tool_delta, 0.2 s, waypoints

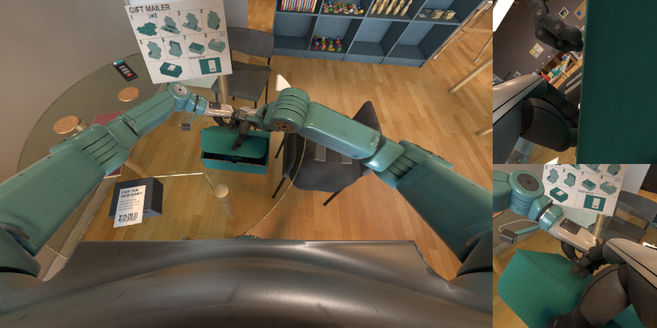R -39 411 319, -51 84 -17, -13 12 98, 72, tips 16 4 125, 21 89 126, 5 93 125. L -51 506 436, 35 93 4, -93 36 -8, 4, tips 15 -38 125, 21 -57 126, 4 -57 125. Base. Head 0 62. Camera 564, 0 88 47, 100 0 0

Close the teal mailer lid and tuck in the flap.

R494502506488496493492t499505500i500497500m499495500 L502501501500500500502t501501500i500500500m500501500 B500500500 E500498
